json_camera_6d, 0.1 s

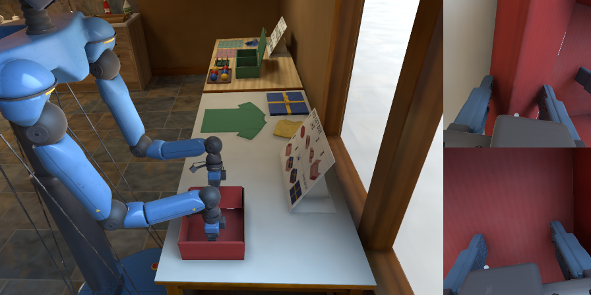R -27 352 1191, 6 82 56, -5 57 -82, 80. L -23 205 1320, 5 96 29, -6 29 -95, 57. Base. Camera 974, -6 -82 -56
{"right": {"position": [-0.027, 0.352, 1.191], "rotation": [0.997, -0.024, -0.079, -0.051, 0.567, -0.822], "gripper": 0.080}, "left": {"position": [-0.023, 0.205, 1.320], "rotation": [0.997, -0.029, -0.076, -0.064, 0.291, -0.954], "gripper": 0.057}, "base": [0.000, 0.000, 0.000]}

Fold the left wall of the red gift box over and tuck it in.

{"right": {"position": [-0.028, 0.361, 1.196], "rotation": [0.997, -0.017, -0.074, -0.051, 0.568, -0.821], "gripper": 0.080}, "left": {"position": [-0.021, 0.210, 1.323], "rotation": [0.997, -0.025, -0.074, -0.060, 0.367, -0.928], "gripper": 0.047}, "base": [0.000, 0.000, 0.000]}
